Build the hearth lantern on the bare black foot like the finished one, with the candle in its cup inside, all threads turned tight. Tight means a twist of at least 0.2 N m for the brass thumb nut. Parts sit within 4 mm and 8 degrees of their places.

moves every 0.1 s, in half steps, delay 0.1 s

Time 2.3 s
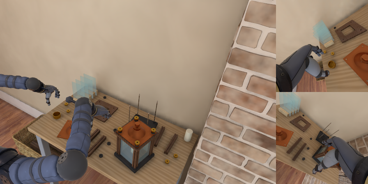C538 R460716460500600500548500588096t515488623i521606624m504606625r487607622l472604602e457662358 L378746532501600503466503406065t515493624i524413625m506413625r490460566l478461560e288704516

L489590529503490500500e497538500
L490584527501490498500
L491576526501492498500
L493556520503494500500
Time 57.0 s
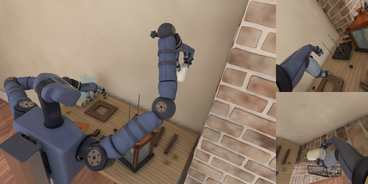C538 R561640485521596484576494565037t515520624i524572625m506572625r490542557l479540553e533648417 L451731528545588512414547478066t515494624i524413625m506413625r490459566l478461560e329709520

R498516499e498512496 L500516500e500516500
R501532498e497530498 L500532500e500534500
R503544500e500542497 L500546500e500544500
R499552502e505546496 L500552500e500546500
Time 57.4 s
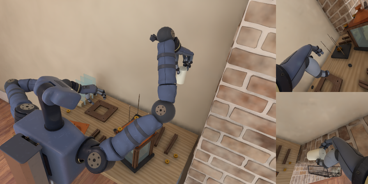C538 R561646484521596484576494565037t515520624i524572625m506572625r490542557l479540553e533654416 L451738528545588512414547478066t515494624i524413625m506413625r490459566l478461560e329716520

R500548500e504546498 L500548500e500544500
R500542497e500544500 L500542500e500544500
R498540499e499542502 L498542499e500544500
R497536500e496538502 L498538499e500540500
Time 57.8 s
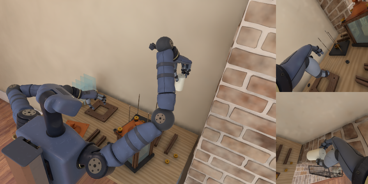C538 R561657484521596484576494565037t515520624i524572625m506572625r490542557l479540553e534664416 L451748528545588512414547478066t515494624i524413625m506413625r490459566l478461560e329725520

R500522500e491530506 L500524500e502532501
hold
R498500499
hold
